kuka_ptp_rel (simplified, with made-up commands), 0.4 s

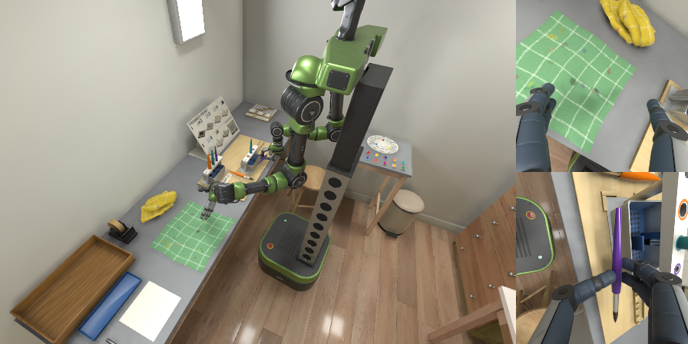R joints -29 -20 115 11 -106 25, 337 -72 875, 43 12 -89, 90 4 44, 7, tips 0 9 135, 12 34 147, -12 32 147. L joints 56 -10 112 55 -94 66, 400 461 950, 47 16 -87, 54 -83 14, 126, tips 0 75 145, 12 -74 147, -12 -74 147. Torso joints 735. Base. Camera -166 1011 1906, 33 -64 -69, -87 -50 4

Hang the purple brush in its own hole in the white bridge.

R: PTP_REL {A1 15.18, A2 -5.88, A3 7.81, A4 20.73, A5 11.59, A6 -5.99}
R: GRIP(0.0)
L: PTP_REL {A1 -0.01, A2 0.03, A3 -0.05, A4 0.00, A5 0.01, A6 0.00}
